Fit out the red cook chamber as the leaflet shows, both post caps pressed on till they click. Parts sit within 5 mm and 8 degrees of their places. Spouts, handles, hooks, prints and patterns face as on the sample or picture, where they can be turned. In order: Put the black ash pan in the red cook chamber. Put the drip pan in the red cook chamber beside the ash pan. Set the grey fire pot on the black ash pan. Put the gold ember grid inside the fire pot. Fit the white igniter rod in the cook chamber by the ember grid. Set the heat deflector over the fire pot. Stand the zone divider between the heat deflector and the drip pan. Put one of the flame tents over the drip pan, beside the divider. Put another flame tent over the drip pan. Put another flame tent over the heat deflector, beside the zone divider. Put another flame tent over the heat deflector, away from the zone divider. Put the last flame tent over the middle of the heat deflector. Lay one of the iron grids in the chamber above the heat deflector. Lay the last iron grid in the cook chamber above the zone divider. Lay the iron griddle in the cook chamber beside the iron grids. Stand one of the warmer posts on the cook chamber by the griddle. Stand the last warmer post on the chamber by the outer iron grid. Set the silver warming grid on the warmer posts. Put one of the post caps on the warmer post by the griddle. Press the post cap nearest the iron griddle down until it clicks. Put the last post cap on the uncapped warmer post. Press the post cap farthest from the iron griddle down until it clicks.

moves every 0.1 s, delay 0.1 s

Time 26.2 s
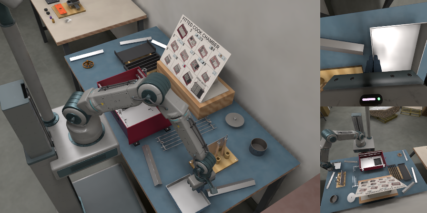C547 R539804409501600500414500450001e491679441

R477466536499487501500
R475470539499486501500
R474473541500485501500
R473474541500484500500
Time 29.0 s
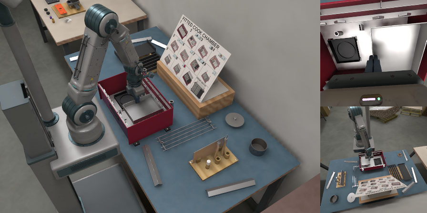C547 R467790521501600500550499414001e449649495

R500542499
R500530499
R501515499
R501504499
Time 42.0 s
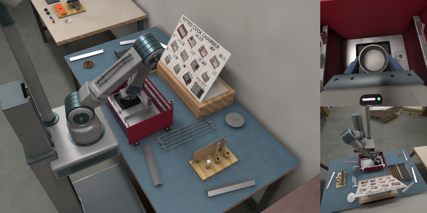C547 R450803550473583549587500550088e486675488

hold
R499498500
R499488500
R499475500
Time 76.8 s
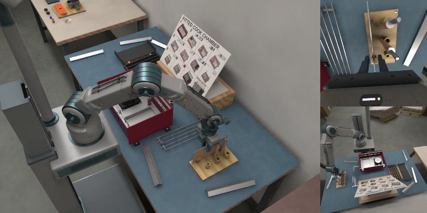C547 R551791452501600499550499413025e487673442

hold
hold
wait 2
R500491499
R499478500
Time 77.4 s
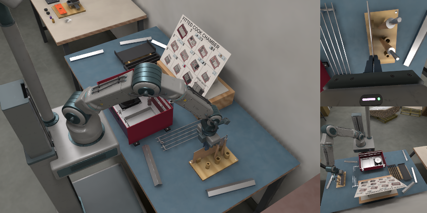C547 R551791452501600499550499414002e487673442

R497461503
R492451507
R484450513
R476453519
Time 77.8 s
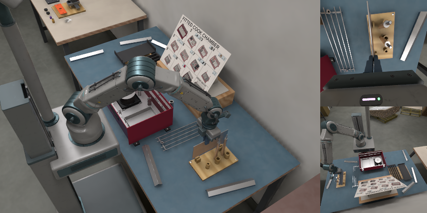C547 R548776454500600499550499413002e477662444

R468461525
R463470529
R460480531
R458485532
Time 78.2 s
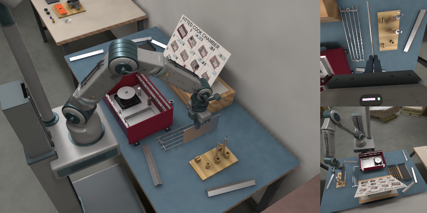C547 R534761465501600499550499413002e463650451

R456488532
R456488533
R457489533
R457489533
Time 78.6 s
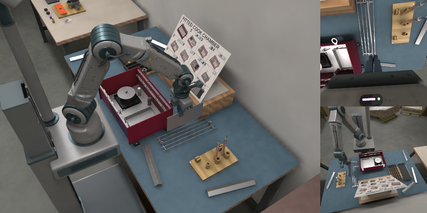C547 R514756480501600499550499413002e449642458

R457489533
R457489532
R457489533
R457489533
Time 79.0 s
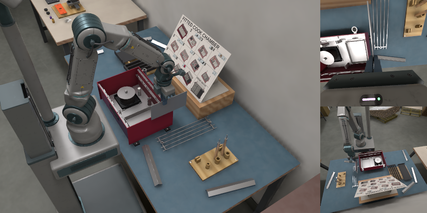C547 R495752494501600499550499413002e434638464

R457489533
R457489533
R457490533
R457493533
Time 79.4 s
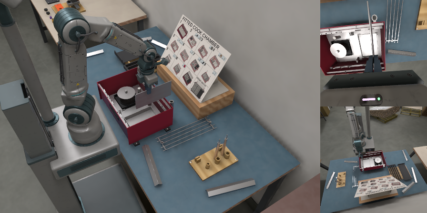C547 R479749507501600499550499413002e421636467

R457501533
R459511532
R467525526
R477538519
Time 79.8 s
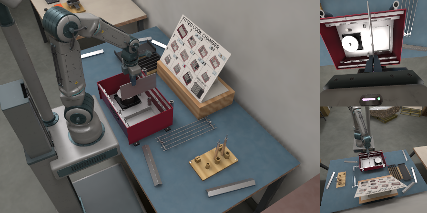C547 R461752520501600499550498413002e421636469

R487539511e552510510
R494532506e544511510
R498519502e524507508
Re507503505
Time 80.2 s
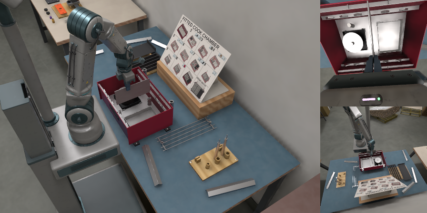C547 R456767524500600499550499413002e439640474

hold
hold
R502508499
R503517499501500500500
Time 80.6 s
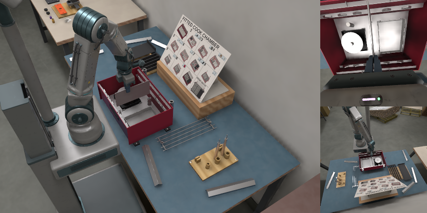C547 R456769524501600499550499413002e441640475

R503519499
R501515499
R500509499
R500504500
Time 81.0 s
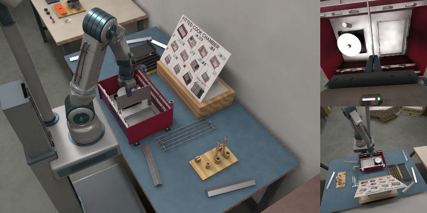C547 R457777524500600500550500413002e447644479

R500501501
R499499501
R498499502
hold
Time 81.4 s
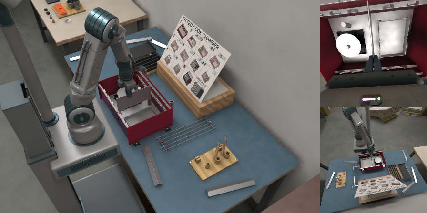C547 R457778524500600500550500413002e447644480

R498500501500499500500
R497500501
hold
R499499501500499500500
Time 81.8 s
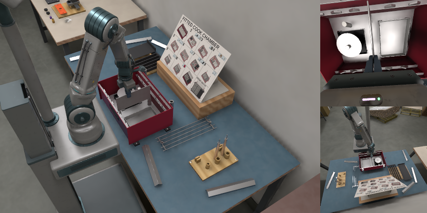C547 R456778525501600499551499414002e448644481

R501499500
R502500499501500500500
hold
hold
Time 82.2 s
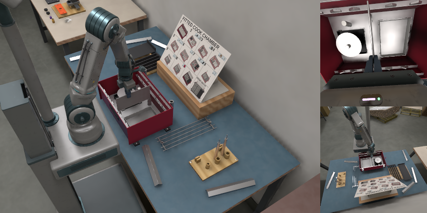C547 R456779525500600500551500414002e448644481

R500498499
hold
hold
hold
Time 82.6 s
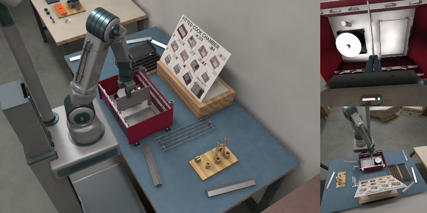C547 R457779524500600500551500414002e448644480

R500506500
R500514500
R500520500
R500520500
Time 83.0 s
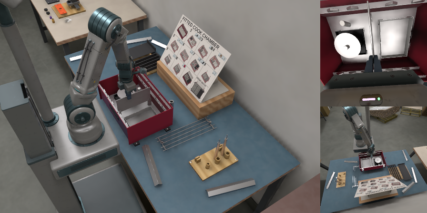C547 R457783525500600500551500414002e452647486

R500518500
R500514500
R500508500
R500503499500500500515
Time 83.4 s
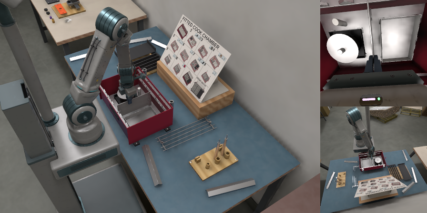C547 R457791525500600500551500414002e454650493

hold
hold
hold
R500498500
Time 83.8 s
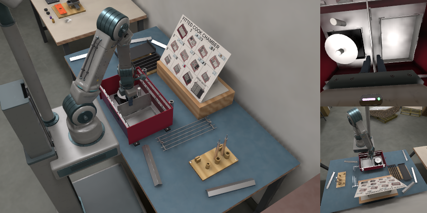C547 R457791524500600500551500414017e455651493

R501487500500499500500
R502474497500497500538
R509465487500492500500
R518462478500487500500
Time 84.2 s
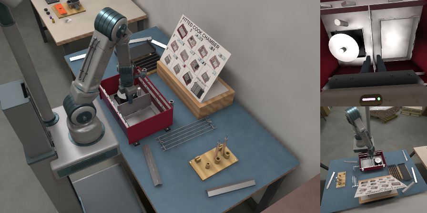C547 R458782522500600500555500417050e451646482

R526468469500483500500
R531476462500481500500
R533484459500479500500
R533490457500477500500e494497469
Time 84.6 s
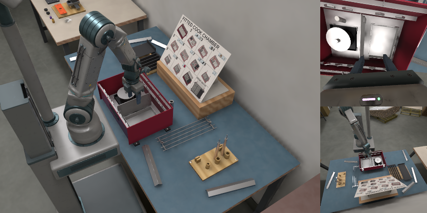C547 R470771507500600500576500435055e443640464

R531495455500475500500e498500470
R529499452500475500500e500502472
R524504450500474499500e502503472
R519509449500474499500e505505470
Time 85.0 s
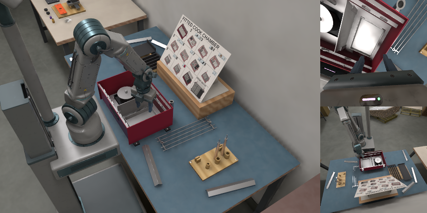C547 R481770490500600501592500462055e443641452

R513514448499475499500e507507469
R509517448499476499500
R505520449500477499500
R502523449500478500500
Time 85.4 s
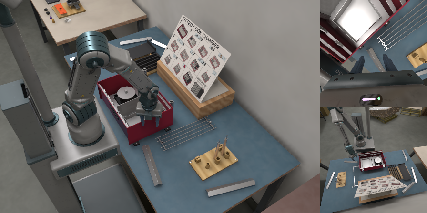C547 R486776468501600501600499497055e447645437

R502524451499481500500
R502525454499484500500
R501523464499488499500
R500519475500492499500
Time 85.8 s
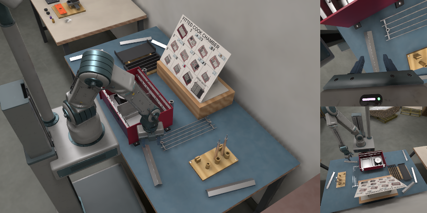C547 R487787448500600501597499524055e451652424

R500510488500496500500
R500503496499499500500
hold
hold
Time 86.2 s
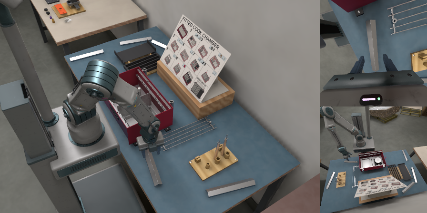C547 R487791443501600501596499529055e453653422

R500511499
R501523498499500500500e525513501
R502532499
R501535499
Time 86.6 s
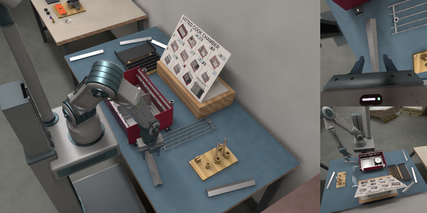C547 R487797442501600500596499529055e462658423

R500533500e536523508
R500528501e527523499
R500521500e517520492
R500515499e510515490
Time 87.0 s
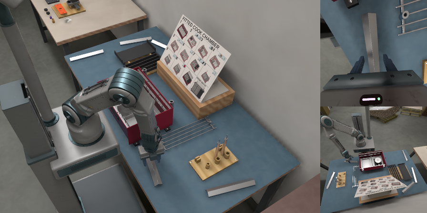C547 R487810442501600500596500529055e474668423

Re505508494
R500502500500500500460
R500500500500500500460
R500500500500500500460
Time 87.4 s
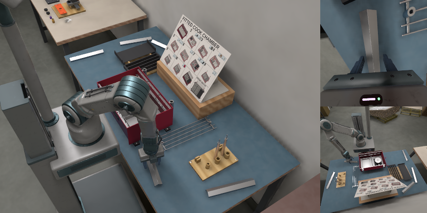C547 R487813442501600500596499529036e475670421

R500500500500500500490
R500498500500500500490
R499487500500500500490
R499474500
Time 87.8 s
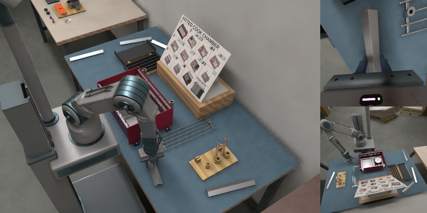C547 R487810442501600500596499529036e474668423

R500464500e469468512
R501459500e457471496
R499454501500501500500e450472491
R499450505500502500500e447472496
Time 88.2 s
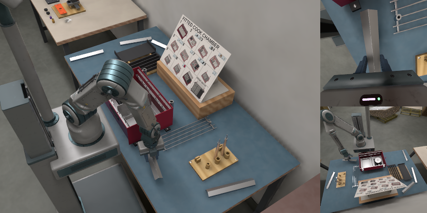C547 R487794442501600499596499529036e457654425

R499449511500506500500
R500450518501512500500
R500458529501518500500
R501470541501522500500
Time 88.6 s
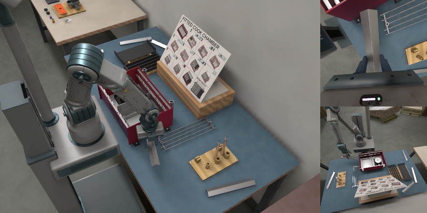C547 R487773450501600499599499512036e438643434

R502483550501525500500
R501493554501527501500
R497498555501528500500
R494500555501529500500
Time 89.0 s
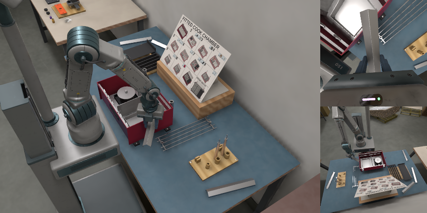C547 R487769472501600499597499474036e439640448

R488500554501530500500
R484500553501529500500
R480501551500528500500
R477501550500527500500e507502521
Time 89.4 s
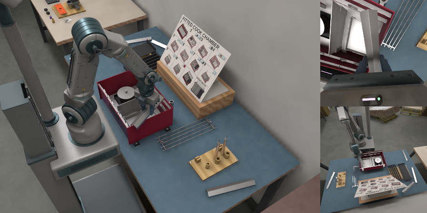C547 R481769495501600499577499436036e442640459

R475505548501524500500e511504521
R475511545501521500500e516507525
R481518536501516501500
R489523521500510501500
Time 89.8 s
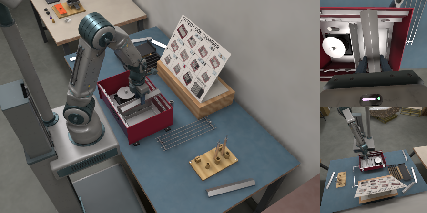C547 R471774514501600499554499416036e448642469

R495519508500505500500
R498509501
hold
hold
